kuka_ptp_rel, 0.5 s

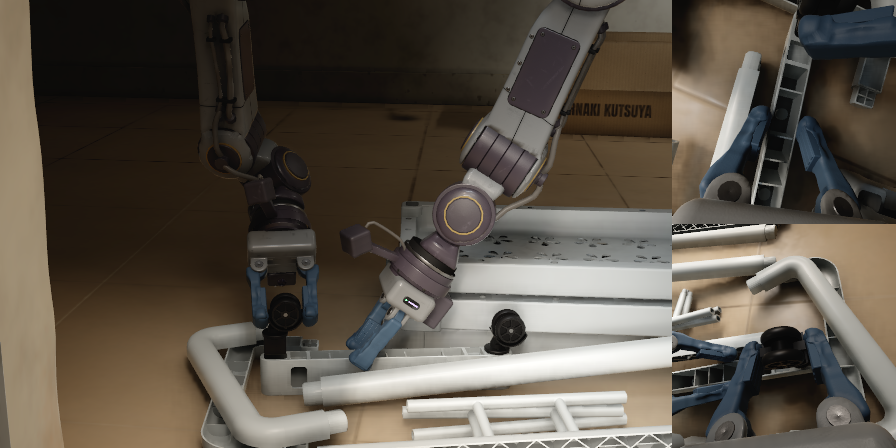R joints 20 -5 -17 42 -42 69 -49, 140 -106 88, 66 46 -60, 56 -83 -1, 34. L joints -4 -8 100 23 -17 -3 17, 101 -35 47, 31 -49 -82, -84 -54 0, 22. Torso joints 24. Base. Camera 927 377 442, -85 -46 -27, -48 88 0

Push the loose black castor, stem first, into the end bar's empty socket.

R: PTP_REL {A1 -4.18, A2 1.14, A3 0.74, A4 -8.54, A5 4.59, A6 -3.41, A7 4.67}
R: GRIP(0.0)
L: PTP_REL {A1 0.02, A2 0.05, A3 -0.01, A4 0.08, A5 0.02, A6 0.04, A7 0.01}
L: GRIP(0.2)
